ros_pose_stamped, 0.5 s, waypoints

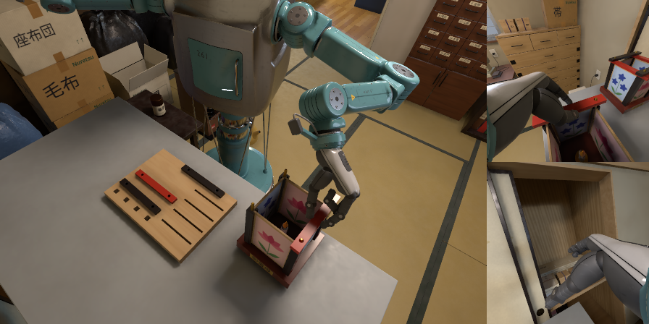R 525 -292 480, 85 26 -45, 44 -83 36, 96, tips 15 -12 123, 21 106 124, 4 106 125. L 560 466 210, 56 -15 -81, -24 -97 1, 7, tips 16 -32 124, 15 -63 125, 6 -44 64. Base. Camera 868 434 690, -59 -26 -77, -43 90 3
right_pose: {position: {x: 0.5252, y: -0.2919, z: 0.4802}, orientation: {x: 0.800, y: 0.293, z: 0.523, w: 0.031}}
right_gripper: {position: 0.0960}
right_thumb: {thumb_x: 0.0150, thumb_y: -0.0120, thumb_z: 0.1231}
right_index: {index_x: 0.0212, index_y: 0.1056, index_z: 0.1242}
right_middle: {middle_x: 0.0040, middle_y: 0.1063, middle_z: 0.1253}
left_pose: {position: {x: 0.5603, y: 0.4658, z: 0.2099}, orientation: {x: 0.945, y: -0.114, z: 0.303, w: 0.041}}
left_gripper: {position: 0.0065}
left_thumb: {thumb_x: 0.0156, thumb_y: -0.0321, thumb_z: 0.1241}
left_index: {index_x: 0.0153, index_y: -0.0629, index_z: 0.1250}
left_middle: {middle_x: 0.0063, middle_y: -0.0445, middle_z: 0.0637}
base: {forward: 0.0000, left: 0.0000, turn_left: 0.000}

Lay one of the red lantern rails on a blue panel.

right_pose: {position: {x: 0.5252, y: -0.2920, z: 0.4802}, orientation: {x: 0.800, y: 0.293, z: 0.523, w: 0.031}}
left_pose: {position: {x: 0.5604, y: 0.4659, z: 0.1989}, orientation: {x: 0.945, y: -0.115, z: 0.303, w: 0.041}}
left_gripper: {position: 0.0000}
left_thumb: {thumb_x: 0.0176, thumb_y: -0.0381, thumb_z: 0.1231}
left_index: {index_x: 0.0161, index_y: -0.0565, index_z: 0.1232}
left_middle: {middle_x: 0.0062, middle_y: -0.0440, middle_z: 0.0639}
